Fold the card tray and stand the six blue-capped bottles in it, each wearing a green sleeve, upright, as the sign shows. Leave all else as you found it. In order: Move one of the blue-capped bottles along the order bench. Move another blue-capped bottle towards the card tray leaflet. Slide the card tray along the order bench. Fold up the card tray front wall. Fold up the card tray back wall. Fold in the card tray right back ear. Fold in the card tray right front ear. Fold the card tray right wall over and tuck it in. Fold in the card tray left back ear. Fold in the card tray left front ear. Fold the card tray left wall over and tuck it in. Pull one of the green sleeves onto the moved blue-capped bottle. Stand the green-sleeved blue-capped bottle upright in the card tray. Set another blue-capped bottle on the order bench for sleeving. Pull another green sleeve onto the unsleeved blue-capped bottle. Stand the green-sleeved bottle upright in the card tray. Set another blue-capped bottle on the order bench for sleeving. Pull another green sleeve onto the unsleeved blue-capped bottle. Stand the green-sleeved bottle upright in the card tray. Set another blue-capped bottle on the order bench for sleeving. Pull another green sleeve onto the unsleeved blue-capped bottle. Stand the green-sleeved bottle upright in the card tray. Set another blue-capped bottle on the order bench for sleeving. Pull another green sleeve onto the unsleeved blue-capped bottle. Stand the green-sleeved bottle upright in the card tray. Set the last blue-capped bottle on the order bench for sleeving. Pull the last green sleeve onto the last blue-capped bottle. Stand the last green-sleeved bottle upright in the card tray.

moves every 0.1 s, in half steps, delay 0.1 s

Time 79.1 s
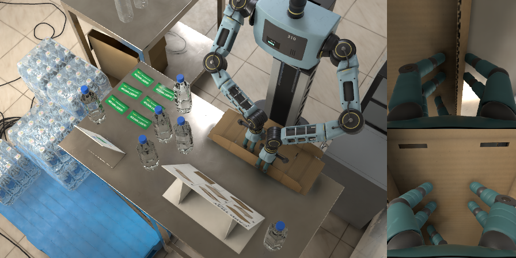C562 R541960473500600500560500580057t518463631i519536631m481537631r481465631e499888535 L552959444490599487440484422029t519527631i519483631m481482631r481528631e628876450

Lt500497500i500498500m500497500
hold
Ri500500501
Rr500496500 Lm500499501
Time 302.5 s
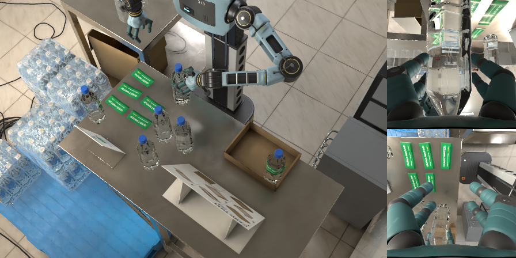C562 R418879574500600500560500580056t519464631i519536631m481536631r481464631e374846630 L461903523433562541447500415061t519535631i519458631m481458631r481540631e576864505

Li501553481m501552481r501448479
Li501553481m501552481r501448479
Li501553480m501552480r501448478
Li501553480m501552480r501448478
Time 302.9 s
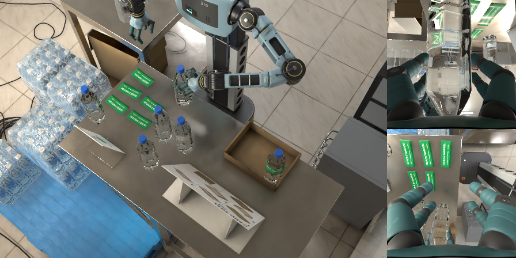C562 R420879572500600500560500580056t519464631i519536631m481536631r481464631e375846630 L463903522433561542447500415061t519535631i519458631m481458631r481540631e576864505

Li501553481m501552481r501449479
Li501553481m501552481r501449479
Li501553481m501552481r501449479
Li501553481m501552481r501448479
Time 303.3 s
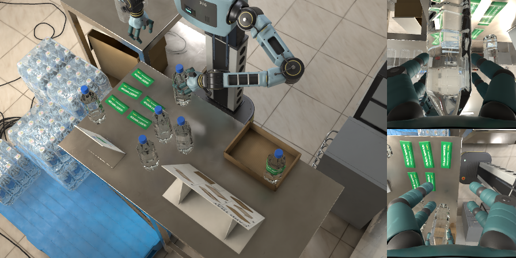C562 R419879573500600500560500580056t519464631i519536631m481536631r481464631e375846631 L462903522433561542447500415061t519535631i519458631m481458631r481540631e575864505

Li501553481m501552481r501448479
Li501553480m501552480r501449478
Li501553480m501552480r501449478
R498510504 L502506502500502500500i501553481m501552481r501449479
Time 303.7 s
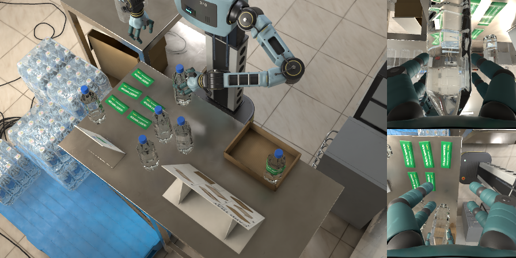C562 R419879573500600500560500580056t519464631i519536631m481536631r481464631e375846631 L462903522433561542447500415061t519535631i519458631m481458631r481540631e576864505

R490540504500502500500 L500530504500504500500i501553481m501552481r501449479
R478576504500504500500 L498558506500508500500i501553481m501552481r501449479
R468612504500506500500 L496576508500510500500i501553481m501552481r501449479
R460638506498508500500 L496582506500510500500i501553481m501552481r501449479
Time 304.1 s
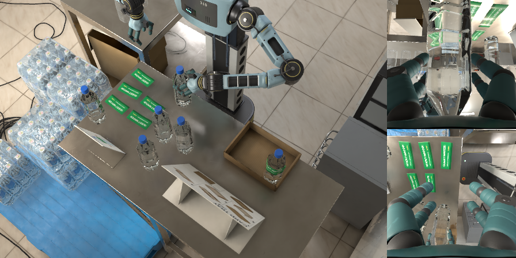C562 R418884573500600500560500580056t519464631i519536631m481536631r481464631e375848633 L462907522434561543446500416061t519535631i519458631m481458631r481540631e574866505

R458656506498508500500 L498576506i501553481m501552481r501449479
R458666508498508502500 L500562504i501553481m501552481r501449479
R462666508498508502500 L502542504i501553481m501552481r501449479
R470660510 L504526502i501553481m501552481r501449479
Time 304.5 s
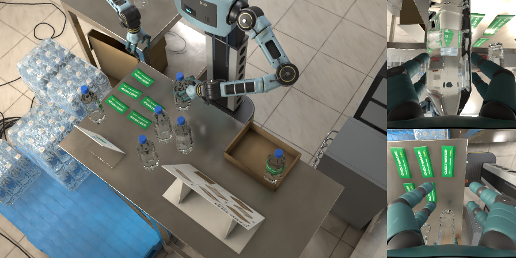C562 R411906572501600501564499577056t519464631i519536631m481536631r481464631e376856640 L461920523436561546442500419061t519535631i519458631m481458631r481540631e572872505

R478642508498506502500e508534510 L504514502i501553481m501552481r501449479
R486616506 L502508502i501553481m501552481r501449479
R492574504498504502500 Lt500467490i501553481m501552481r501449479
R496538502 L502504500i501553481m501552481r501449479
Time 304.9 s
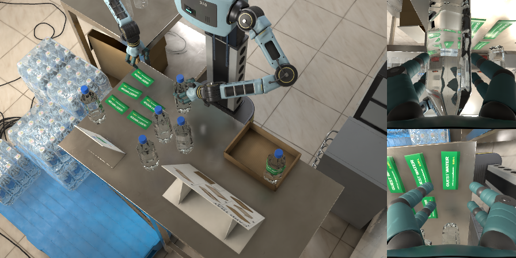C562 R407929573501600501566499575056t519464631i519536631m481536631r481464631e377862642 L461923523436562546442500418061t519535631i519458631m481458631r481540631e571873506

Li501553481m501552481r501449479
Li501553481m501552481r501449479
Li501553481m501552481r501449479
Li501553481m501552481r501449479
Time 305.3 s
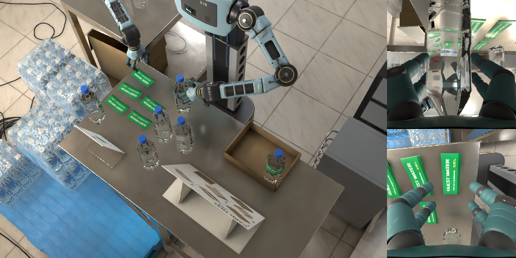C562 R406934573500600500567500574056t519464631i519536631m481536631r481464631e378863642 L461923523436562546442500418061t519535631i519458631m481458631r481540631e571874506

Li501553481m501552481r501449479
Li501553481m501552481r501449479
Li501553480m501552481r501449478
Li501553480m501552481r501449478
R500498498 Li501553481m501552481r501449479
Lt499467490i501553481m501552481r501449479
Li501553480m501552481r501449478
Li501553480m502552481r501449478
Li501553481m502552481r501449479
Li501553481m502552481r501449479
Li501553480m501552481r501449478
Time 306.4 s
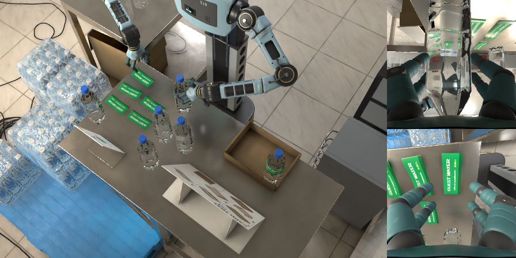C562 R406934573500600500567500574056t519464631i519536631m481536631r481464631e378863642 L461923523436562546442500418061t518535631i519458631m481458631r481540631e571874506

L502496500i501553480m501552481r501449478
Li501553480m501552481r501449478
Li501553480m501552481r501449478
Li501553480m501552481r501449478
Li501553480m501552481r501449478
L502496502i501553480m501552481r501449478
Li501553480m501552481r501449478
Li501553480m501552481r501449478
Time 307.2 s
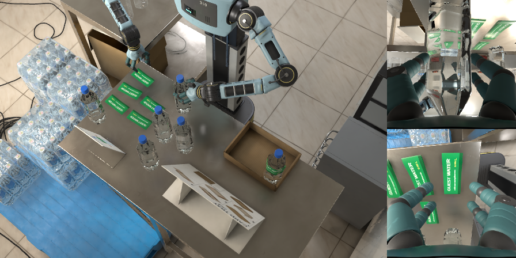C562 R406934573500600500567500574056t519464631i519536631m481536631r481464631e378863642 L461923523436562546442500418061t519535631i519458631m481458631r481540631e571874506

Li501553480m501552481r501449478
Li501553480m501552481r501449478
Li501553480m501552481r501449478
Li501553480m501552481r501449478
Li501553480m501552481r501449478
L502498502t500478495i501537492m501536492r501464490
Lt500495500i500509500m500509500r500491500
Lt500502500i500498500m500498500r500502500
Lt500503500i500496500m500497500r500503500
Lt500508500i500494500m500494500r500506500
L502500500t500520500i500484500m500484500r500516500
Lt500516500i500488500m500484499r500513500
